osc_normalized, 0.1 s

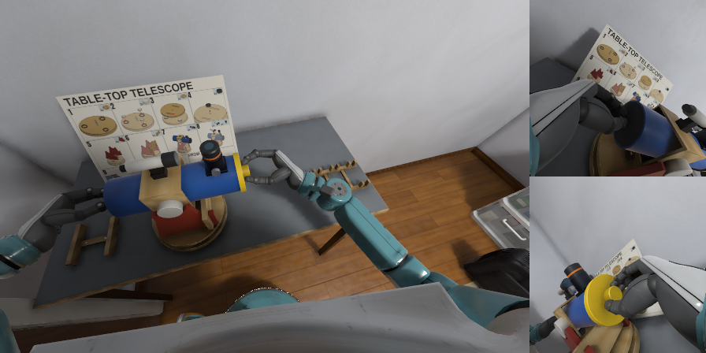R 445 -2 169, -13 99 0, 96 12 26, 24, tips 16 27 124, 24 66 126, 6 67 125. L 407 310 169, 31 -93 -21, -92 -35 17, 1, tips 15 -40 124, 24 -55 125, 6 -56 125. Base. Camera 171 -9 550, 55 -7 -83, -13 -99 0

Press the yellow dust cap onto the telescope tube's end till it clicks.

[-0.002, 0.013, 0.001, 0.000, 0.000, 0.000, 0.81, 0.000, 0.012, -0.003, -0.001, -0.007, -0.003, 0.001, -0.007, -0.001, 0.003, -0.009, 0.001, 0.000, 0.000, 0.000, 0.92, 0.000, 0.000, 0.000, 0.000, 0.000, 0.000, 0.000, 0.000, 0.000, 0.000, 0.000, 0.000]
